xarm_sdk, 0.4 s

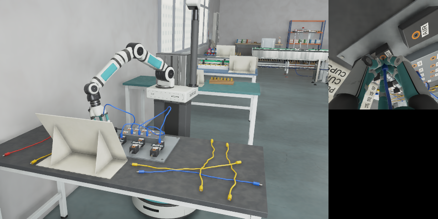R 693 -120 903, -1 24 -97, -21 95 24, 8, tips 0 -12 145, 15 -5 147, 8 11 145, -5 8 146, -8 -3 146. Base. Camera 1951 869 1499, -87 -40 -29, -42 91 1
arm.set_servo_cartesian([693.1, -119.6, 903.5, 166.1, 2.6, -168.1])
arm.set_gripper_position(41)
arm.move_thumb(0.0, -12.3, 145.1)
arm.move_index(15.4, -5.5, 146.5)
arm.move_middle(8.2, 11.3, 145.3)
arm.move_ring(-4.9, 7.8, 145.9)
arm.move_little(-7.9, -3.1, 146.1)
base.move(0.0, 0.0, 0.0)

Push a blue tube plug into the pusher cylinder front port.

arm.set_servo_cartesian([692.9, -119.4, 888.1, 166.2, 3.2, -168.1])
arm.set_gripper_position(102)
arm.move_thumb(0.0, 9.5, 129.6)
arm.move_index(-18.6, 5.7, 119.5)
arm.move_middle(-10.8, -14.8, 120.4)
arm.move_ring(14.8, -20.2, 117.9)
arm.move_little(23.0, 7.9, 118.2)
base.move(0.0, -0.1, 0.0)
